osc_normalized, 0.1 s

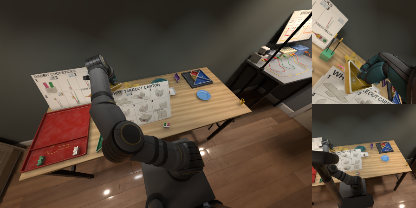R 536 253 335, 2 -1 -100, 98 -17 3, 0, tips 14 33 104, 18 43 105, 4 43 105. Base. Camera 11 141 748, 59 -17 -79, -27 -96 0

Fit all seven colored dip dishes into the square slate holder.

[0.000, 0.000, 0.000, 0.000, 0.000, 0.000, 1.00, 0.000, 0.000, 0.000, 0.000, 0.000, 0.000, 0.000, 0.000, 0.000, 0.067, -0.133, 0.000]
